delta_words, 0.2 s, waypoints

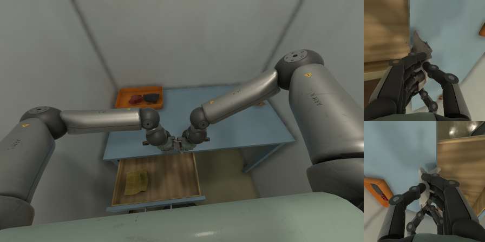R 17 643 345, -17 92 35, 5 36 -93, 0, tips 0 -6 142, 23 3 144, 0 12 148, -23 6 145. L -76 641 343, 8 92 38, -13 -37 92, 0, tips 0 5 143, 23 -5 144, 0 -13 148, -23 -5 146. Base. Head -6 53. Camera 1589, 0 80 60, 100 0 0

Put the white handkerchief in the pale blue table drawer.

R right 7 down 3 near 14 tipaway 0 close 1t500505498i500501500m500491497r500498499 L right 8 down 4 near 22 tipaway 0 close 1t500492496i500500499m500510496r500503499 B500499500
